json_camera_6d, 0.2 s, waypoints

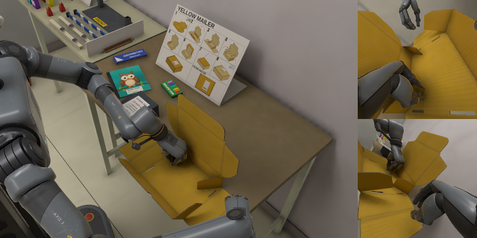R 157 287 1033, 5 37 93, 8 -93 37, 14, tips 17 31 123, 25 62 125, 6 62 125, -14 63 121. L -11 156 1231, 6 59 81, -91 -30 28, 0, tips 14 -28 123, 23 -45 123, 6 -43 122, -14 -43 56. Base. Camera 1833, 0 -69 -72
{"right": {"position": [0.157, 0.287, 1.033], "rotation": [-0.996, -0.052, 0.072, 0.075, -0.927, 0.368], "gripper": 0.014, "thumb": [0.017, 0.031, 0.123], "index": [0.025, 0.062, 0.125], "middle": [0.006, 0.062, 0.125], "ring": [-0.014, 0.063, 0.121]}, "left": {"position": [-0.011, 0.156, 1.231], "rotation": [-0.405, 0.751, -0.521, -0.913, -0.297, 0.281], "gripper": 0.000, "thumb": [0.014, -0.028, 0.123], "index": [0.023, -0.045, 0.123], "middle": [0.006, -0.043, 0.122], "ring": [-0.014, -0.043, 0.056]}, "base": [0.000, 0.000, 0.000]}

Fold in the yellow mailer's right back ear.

{"right": {"position": [0.160, 0.288, 1.035], "rotation": [-0.996, -0.053, 0.072, 0.076, -0.925, 0.372], "gripper": 0.015, "thumb": [0.017, 0.032, 0.123], "index": [0.025, 0.063, 0.125], "middle": [0.006, 0.062, 0.125], "ring": [-0.014, 0.063, 0.121]}, "left": {"position": [-0.010, 0.167, 1.249], "rotation": [-0.401, 0.749, -0.527, -0.914, -0.291, 0.282], "gripper": 0.000, "thumb": [0.017, -0.041, 0.120], "index": [0.023, -0.040, 0.121], "middle": [0.006, -0.042, 0.121], "ring": [-0.013, -0.043, 0.056]}, "base": [0.000, 0.000, 0.000]}
